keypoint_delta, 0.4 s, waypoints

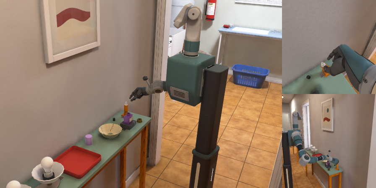R -36 856 1902, -72 67 -20, -26 1 97, 14, tips 15 25 124, 16 64 125, 6 43 74, -10 40 66, -21 39 59. Base. Camera 1787, 1 40 92, 100 -4 0

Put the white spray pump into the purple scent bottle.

R487512498501500496498500504t499500501i499504501m500500501r500500500l500500500
